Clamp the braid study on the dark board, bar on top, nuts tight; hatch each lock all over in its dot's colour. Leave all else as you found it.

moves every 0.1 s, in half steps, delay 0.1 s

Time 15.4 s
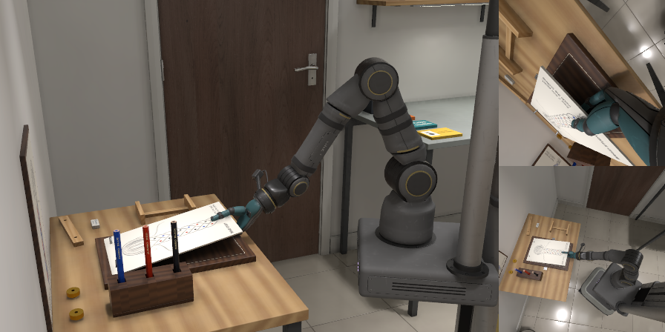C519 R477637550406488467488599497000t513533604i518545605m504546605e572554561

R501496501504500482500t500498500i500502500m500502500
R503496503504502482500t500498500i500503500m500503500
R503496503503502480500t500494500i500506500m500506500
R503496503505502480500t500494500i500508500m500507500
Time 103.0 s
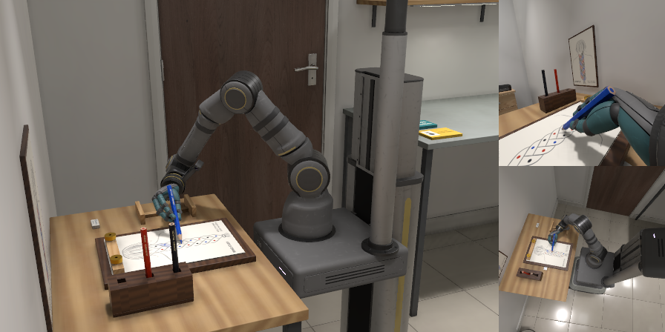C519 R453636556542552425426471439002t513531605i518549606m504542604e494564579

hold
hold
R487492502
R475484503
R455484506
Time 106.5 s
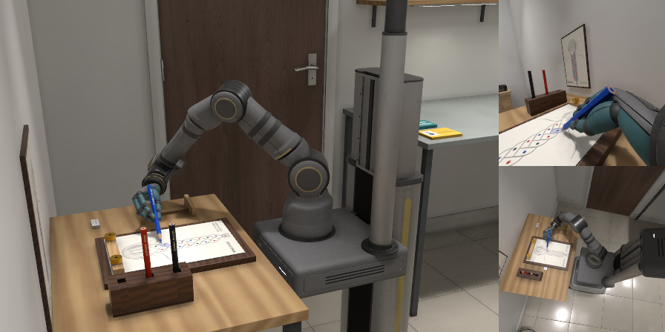C519 R439636557542551425427471439002t513531605i519549606m504542604e488570581

R504510507
R504506504e496504496
R507504501t503508497
R510502498
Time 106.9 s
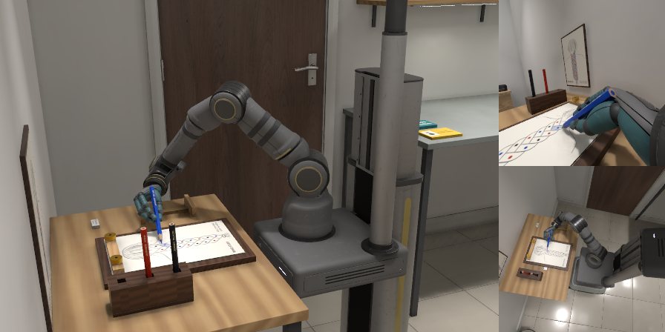C519 R440637558542551425426471439002t514531605i519549606m504542604e487571581

hold
R506500497
R500494494
R496488490
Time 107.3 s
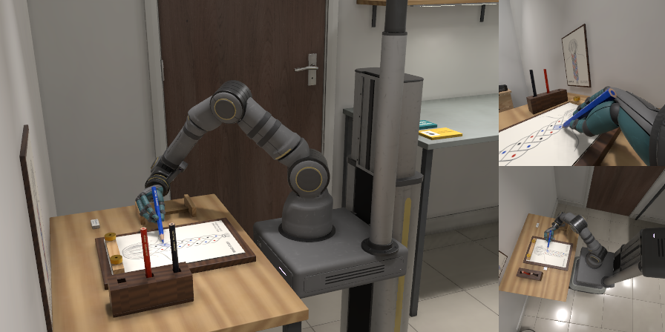C519 R441637558542551425426471439002t514531605i519549606m504542604e488570580

R484484487
R474484489
R472494492
R477504495
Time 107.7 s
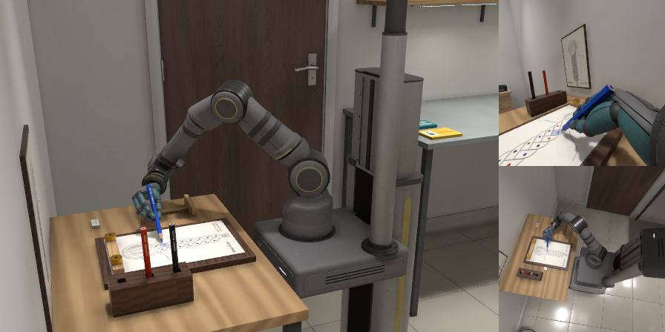C519 R439635557542552425427471439002t514531605i518549606m504542604e488570580

hold
hold
R497502500
hold
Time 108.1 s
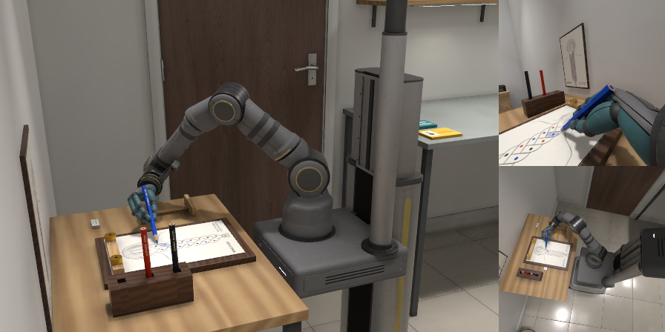C519 R437636556542551425427471439002t514531605i518549606m504542604e487571580

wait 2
R503504503
R504508507
R506508508
R504506507
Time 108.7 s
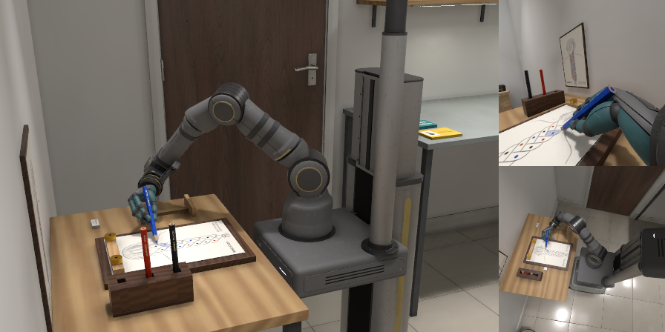C519 R437637557542551425426471439002t514531605i518549606m504542604e486571580

R506504506
R507502507
R507500507
hold
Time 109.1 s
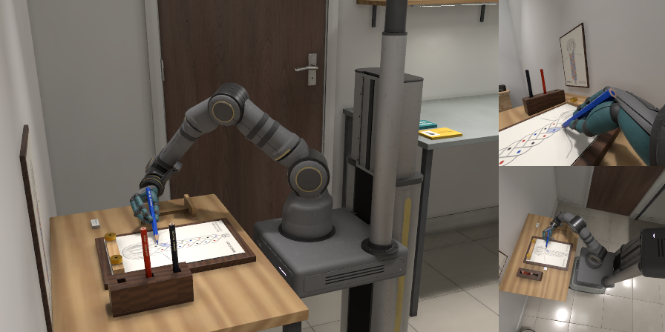C519 R438637558542551425426471439002t515531605i519549606m504542604e486572580

R499494499
R503488494
R541484490
R582484488
